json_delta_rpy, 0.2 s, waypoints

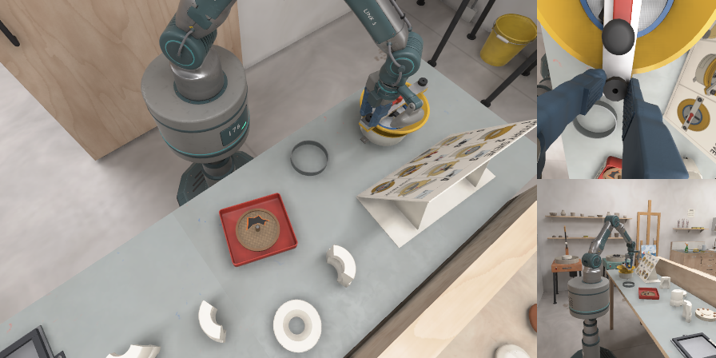R 556 175 148, 0 1 -100, 89 -46 0, 26. Base. Camera 641 -478 928, -26 36 -90, 81 58 0

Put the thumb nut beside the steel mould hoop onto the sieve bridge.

{"arm": {"position": {"x": -4.4, "y": -5.3, "z": -1.3}, "rotation": {"roll": -0.5, "pitch": 0.1, "yaw": -28.5}, "grip": 0.46}, "base": {"forward": 0.1, "left": 0.1, "turn_left": 0.0}}
